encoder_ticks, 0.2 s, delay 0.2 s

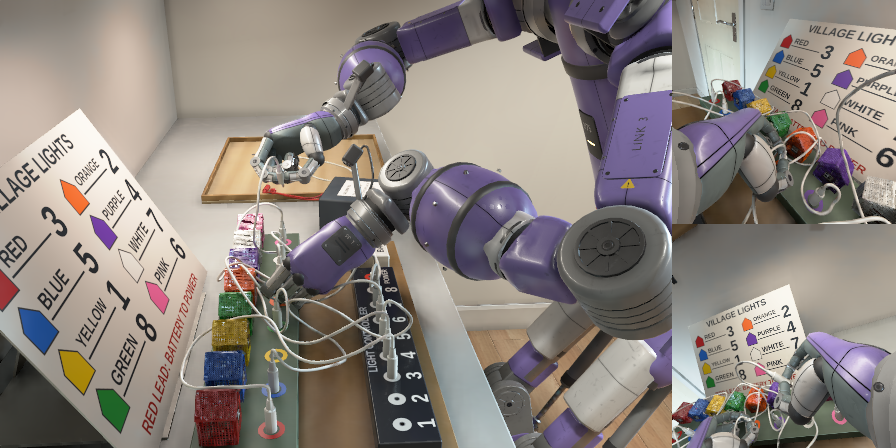R joints 92 38 -88 123 9 -56 138, 503 59 160, 20 79 -58, 97 -25 1, 0, tips 18 36 105, 19 55 108, 7 45 63, -10 43 56. L joints 56 49 -61 125 -4 -83 140, 510 172 59, 57 -38 -73, -53 -85 2, 0, tips 17 -35 106, 19 -56 109, 6 -45 63, -10 -43 56. Torso joints 423. Base. Camera 464 893 465, -4 -92 -40, -100 5 -1
3096,2480,1043,3444,2154,1409,3614,0,18,36,105,19,55,108,7,45,63,-10,43,56,2686,2608,1358,3467,2001,1103,3637,0,17,-35,106,19,-56,109,6,-45,63,-10,-43,56,423,0,0,2048

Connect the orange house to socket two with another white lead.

3097,2479,1044,3443,2155,1409,3614,0,21,56,93,24,35,94,7,45,63,-10,43,56,2679,2603,1353,3454,1995,1111,3641,1,20,-57,92,23,-35,93,6,-45,63,-10,-43,56,422,0,0,2048
